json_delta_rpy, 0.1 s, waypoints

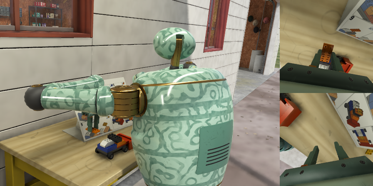R 471 -107 100, 1 0 -100, 99 -17 1, 52. L 422 190 108, 1 1 -100, 36 -93 0, 31. Base. Camera -621 733 590, 77 -59 -25, -59 -80 8

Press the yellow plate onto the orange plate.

{"right": {"position": {"x": 31.7, "y": -55.1, "z": -9.6}, "rotation": {"roll": 0.0, "pitch": 0.0, "yaw": -6.5}}, "left": {"position": {"x": -41.4, "y": -46.5, "z": 14.5}, "rotation": {"roll": -0.1, "pitch": 0.5, "yaw": -3.0}, "grip": 0.17}, "base": {"forward": -0.1, "left": 0.0, "turn_left": 0.0}}
